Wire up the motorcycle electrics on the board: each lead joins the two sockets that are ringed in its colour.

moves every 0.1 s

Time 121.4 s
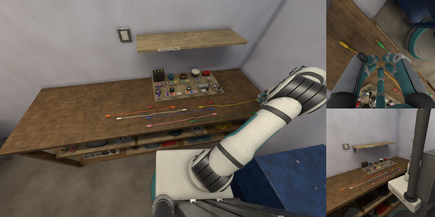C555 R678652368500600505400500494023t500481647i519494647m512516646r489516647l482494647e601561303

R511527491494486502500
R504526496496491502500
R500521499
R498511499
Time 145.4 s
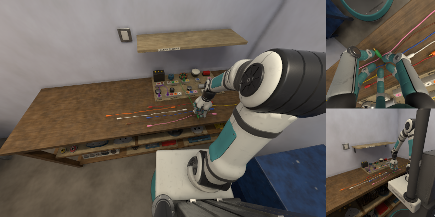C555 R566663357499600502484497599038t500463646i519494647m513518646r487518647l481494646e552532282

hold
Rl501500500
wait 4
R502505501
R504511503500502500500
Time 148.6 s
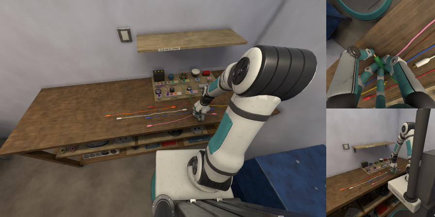C555 R568677359500600502487498599031t500462647i513496648m510513647r490513648l488496647e555536294

Rt500508498m498498500r503496498l503501499
Rt500508497i496501500m497497500r504495497
Rr505494496l504501500
Rt500504497m496497499r506494496
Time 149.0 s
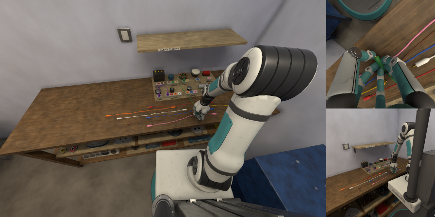C555 R568677359500600502487498599027t500467646i513496649m509512648r490512648l488496647e555536294

Rt500499499m496497497
hold
R501499499t500493503m500501499r502500499l505502497
R501497499t500495503m500502500l507502497
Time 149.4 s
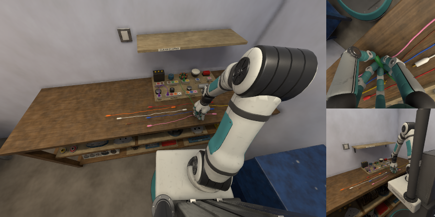C555 R568677359499600502487498599026t500466645i513496650m509511647r491511647l488496649e555536294

R500493499m499503499r503500498l508503496
R500489499m497502499r504499498
R500487499t500501500m496500499l508502496
R501486499m494498498r504497498
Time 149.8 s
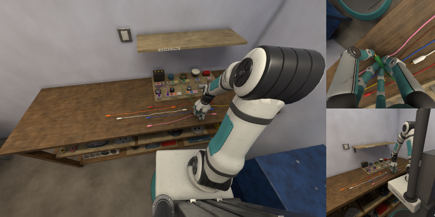C555 R568674359500600502487498599030t500463647i513497650m510514647r492513647l490497648e554534291

R501488500
hold
hold
hold
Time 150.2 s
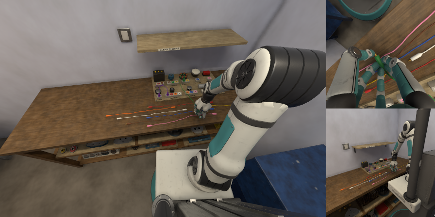C555 R568670359500600502487498599029t500463647i514497650m509513647r492512647l490497648e554534289

hold
hold
R500500499
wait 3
Rt500504502i496500498m498497499r500499500l503501498
Rm498496499r500498500
Rt500504502i496500499m498497500
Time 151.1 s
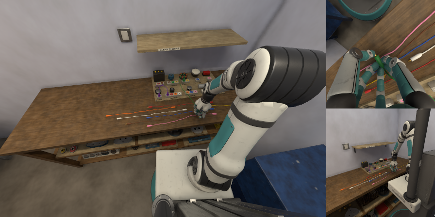C555 R568670359500600502487498599027t500466649i513496650m510513647r491512647l489497649e554534289

Rt500506501i497501499m497497500r501497500l506501497
Rm497497499r502497499l507502496
Rt500506501m496496497r503498499l508502496
hold
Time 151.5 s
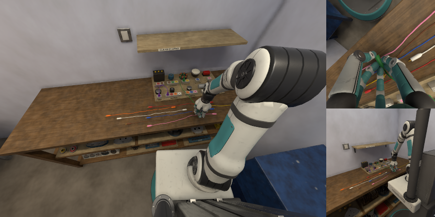C555 R568670359500600502487498599024t500470650i514497650m509512648r491511647l490496648e554534289

hold
hold
hold
Rt500515494m499500499r500502500l504502497
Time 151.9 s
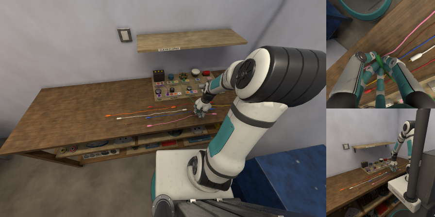C555 R568670359500600502487498599023t500470651i514497650m509512648r491511647l490496648e554534289

Rt500516494m499501499r499504500l505503497
Rt500516493i497500499r500504500l506503496
Rt500511494m498500499r500500499l508503496
Rt500507495i497500499m497499498l508501496
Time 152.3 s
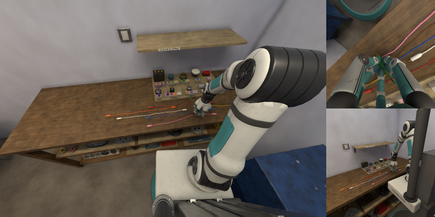C555 R568670359500600502487498599015t500487645i515498650m509513647r491514647l491499647e554534289

Rt500501498m496497498l508500496
hold
hold
hold
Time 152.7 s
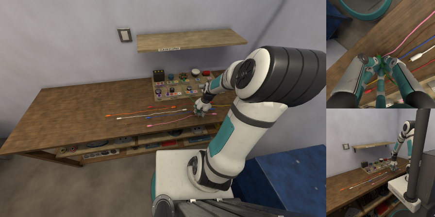C555 R568670359500600502487498599013t500487643i515498651m509513647r491513647l491498647e554534289

R500497499t500494504i491500496m500499500r502497500l501500500
R500494499r502495500
R501491499r502495500
R501489499i492501497r503495500
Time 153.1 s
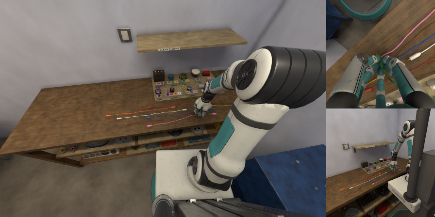C555 R568668359500600502487498599015t500482647i513497650m509513647r492511648l489497649e553533287

R501487499t500504498i488503494m497495497r503495496l509502495
R500486499t500511495i479506487m491488492r509487490l519505489
R500485499t500517491i470509479m486481485r514480483l527508481
R500486499t500515491i467510476m486481484r515479482l529509478
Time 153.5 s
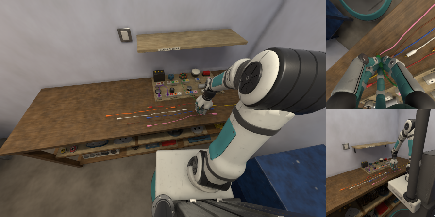C555 R568663359500600502487498599009t500486645i512497650m507510645r494509646l490497648e553532283

R501492499t500514491i467510477m486481484
R501497499
hold
Ri467510477
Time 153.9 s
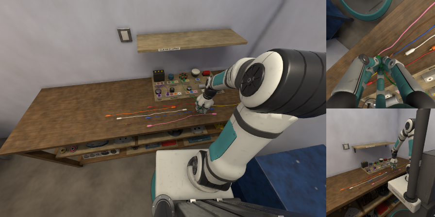C555 R568661359500600502487498599006t500488644i511497650m507509645r494508646l490497648e552532282

R500498500t500512493i468510479m487483486r514481484l528509480
R499488501501500500500t500511494i470509481m488484488r512482486l526508482
R497477505502500500500t500510494i472509481m489485488r512484486l525508483
R491474517505500500500t500509495i473508482m490486489r511484488l524507484
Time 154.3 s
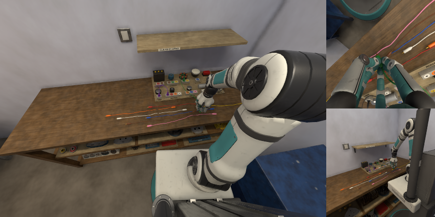C555 R567656360500600504487496599006t500488644i511497651m507509645r494508646l490497648e551531279

R483479530507500501500t500508495i473508483r511485488l523507484
R478486539510499501500m490487490l523507485
R476490543512499501500i474508484r511485489
R475492544513499502500t500508496m491487490r510486489
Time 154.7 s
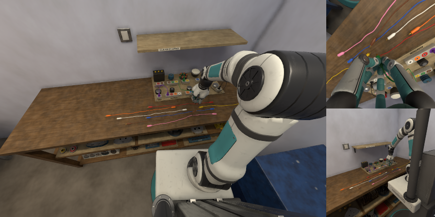C555 R560650374499599515487485598006t500488644i511497651m507509645r494508646l490497648e550531281

R475492544514499502500l522507486
R476492543515499502500t500507496
R476493543516499502500i474508485
R476495544515498502500
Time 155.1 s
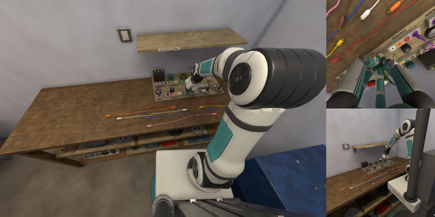C555 R547646396496593537486463592007t500488644i511497651m507509645r494508646l489497649e548533287

R475498544514498502500
R475502544513499501500
R476505544512499501500
R476508544509499501500
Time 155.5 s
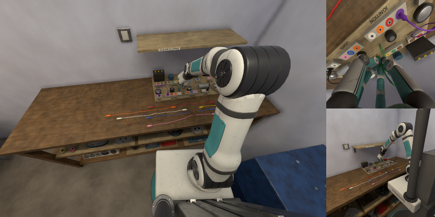C555 R536647415493585553485447583006t500488644i511497651m507509645r494508646l489497649e546537297

R477510544506500501500
R479513544
R482515542502500500500
R487516536
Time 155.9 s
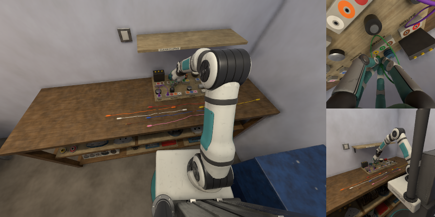C555 R526652434493582557485443581006t500488644i511497651m507509645r494508646l489497649e541546313

R492516529
R496514522
R498511517
R500506509
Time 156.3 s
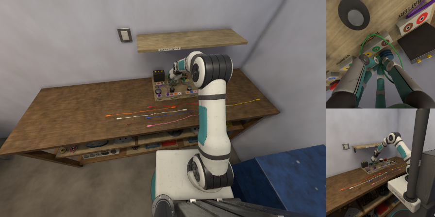C555 R523659445493582557485442580006t500488644i511497651m507509645r494508646l489497649e540555322

hold
hold
R501498499
hold
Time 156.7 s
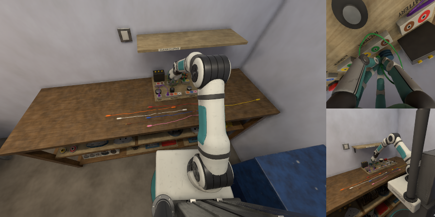C555 R523659446493581558485442580006t500488644i511497651m507509645r494508646l489497649e539556323

R501500499500500501500t500510494i471509482m489485488r512484487l525508483
R501503499498500503500t500513492i466510477m487482484r515480483l529509478
R501505498496499504500i465510476m486481484r515480482l530509478
R501505499497499503500
